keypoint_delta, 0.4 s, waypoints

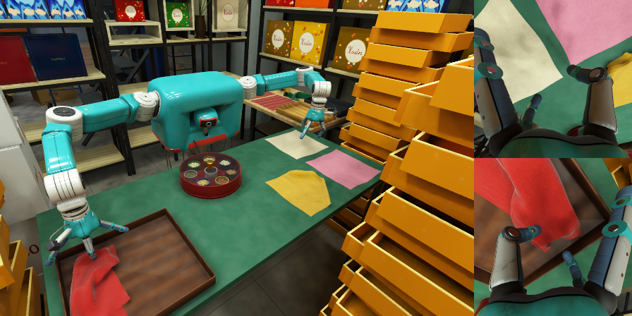R -385 596 470, 4 100 -3, -59 5 81, 51, tips 0 -32 123, 96 0 108, 0 32 123, -96 0 108. L 378 518 1096, 0 100 1, 72 0 -70, 61, tips 0 37 123, 97 0 108, 0 -37 123, -95 0 110. Base. Camera 648, 2 52 85, 100 -4 0

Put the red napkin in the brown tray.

R504467506503500495498501503t500500500i500500500m500501501r500500500 L500499500497501503503500497t500500500i500500500m500500500r498500498 B500500500
